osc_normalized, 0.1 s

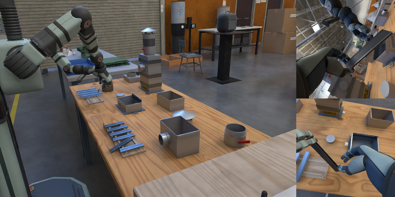R 453 100 145, -25 62 -74, 80 -30 -52, 18, tips 13 24 105, 20 55 105, 5 55 105, -9 34 56. L 497 202 166, 73 -38 -57, -24 65 -73, 20, tips 12 -21 104, 20 -54 106, 5 -54 105, -9 -36 47. Base. Camera 134 -1212 521, 40 85 -34, 90 -44 -4

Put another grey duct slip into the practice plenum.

[-0.003, 0.009, 0.000, 0.000, 0.000, 0.000, 0.54, 0.000, 0.000, 0.000, 0.000, 0.000, 0.000, 0.000, 0.000, 0.000, 0.000, 0.000, 0.000, 0.000, 0.000, 0.000, 0.000, 0.000, 0.000, 0.87, 0.000, 0.000, 0.000, 0.000, 0.000, 0.000, 0.000, 0.000, 0.000, 0.000, 0.000, 0.000, 0.000, 0.000, 0.000]
